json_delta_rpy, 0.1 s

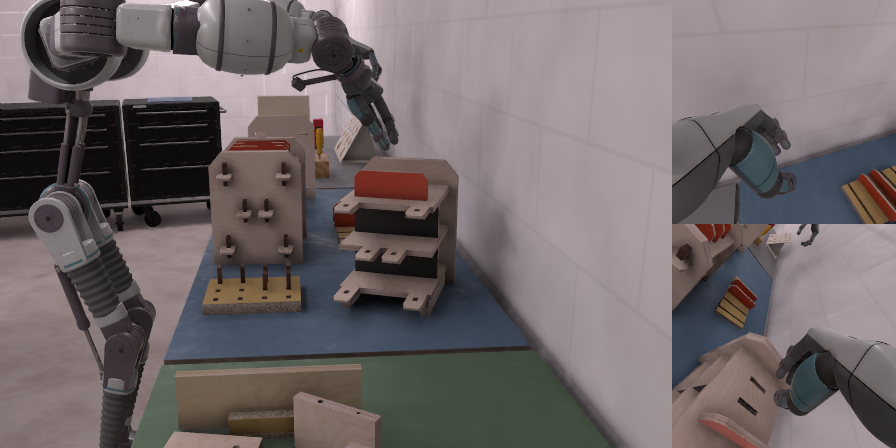R 763 -543 346, 44 -14 -89, 37 93 3, 18, tips 21 39 153, 33 77 155, 9 77 154. L 812 356 418, 0 -47 -88, -100 2 -1, 42, tips 21 -27 153, 34 -89 154, 9 -89 154. Base. Camera 549 -2011 565, 7 96 -26, 100 -8 -1

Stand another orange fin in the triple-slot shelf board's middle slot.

{"right": {"position": {"x": 0.2, "y": 23.9, "z": -0.9}, "rotation": {"roll": 0.0, "pitch": 0.5, "yaw": 0.8}}}
